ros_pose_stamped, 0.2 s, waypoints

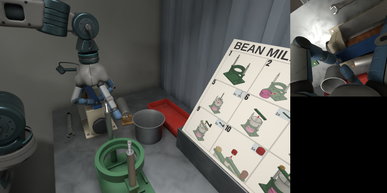R 483 -3 122, 0 0 -100, 97 23 0, 18, tips 0 -19 127, 124 0 139, 0 18 127, -124 0 139. Base. Camera 366 -527 431, 45 75 -48, 85 -52 -2
pose: {position: {x: 0.4828, y: -0.0027, z: 0.1216}, orientation: {x: 0.619, y: 0.785, z: -0.001, w: 0.000}}
gripper: {position: 0.0176}
thumb: {thumb_x: 0.0000, thumb_y: -0.0186, thumb_z: 0.1274}
index: {index_x: 0.1236, index_y: 0.0000, index_z: 0.1385}
middle: {middle_x: 0.0000, middle_y: 0.0180, middle_z: 0.1270}
ring: {ring_x: -0.1236, ring_y: 0.0000, ring_z: 0.1385}
base: {forward: 0.0000, left: 0.0000, turn_left: 0.000}

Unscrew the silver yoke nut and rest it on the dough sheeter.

pose: {position: {x: 0.4829, y: -0.0027, z: 0.1176}, orientation: {x: 0.619, y: 0.786, z: -0.001, w: 0.001}}
gripper: {position: 0.0178}
thumb: {thumb_x: 0.0000, thumb_y: -0.0184, thumb_z: 0.1269}
index: {index_x: 0.1239, index_y: 0.0000, index_z: 0.1382}
middle: {middle_x: 0.0000, middle_y: 0.0182, middle_z: 0.1272}
ring: {ring_x: -0.1239, ring_y: 0.0000, ring_z: 0.1382}
